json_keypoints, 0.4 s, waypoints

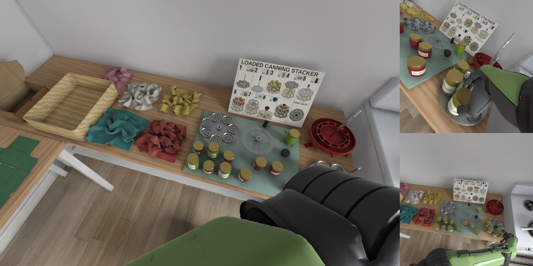R 41 -647 98, 6 11 -99, 92 -40 1, 44, tips 16 16 124, 24 75 126, 6 76 125, -10 43 56. Base. Head -25 57. Camera 113 -30 853, 49 -23 -84, -42 -91 0
{"arm": {"points": [33.9, -660.8, 217.3, 11.2, -634.2, 98.1, 69.9, -660.0, 98.4], "thumb": [15.8, 16.4, 124.4], "index": [24.4, 75.3, 125.8], "middle": [6.5, 75.6, 125.5], "ring": [-10.2, 43.4, 56.0]}, "base": [0.0, 0.0, 0.000], "head": [-0.437, 0.996]}

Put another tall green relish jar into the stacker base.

{"arm": {"points": [33.9, -661.2, 216.9, 5.4, -632.1, 97.7, 75.5, -662.7, 98.0], "thumb": [15.8, 9.7, 124.3], "index": [24.4, 83.2, 125.7], "middle": [6.5, 82.5, 125.5], "ring": [-10.2, 41.4, 60.0]}, "base": [-0.1, 0.0, 0.000]}
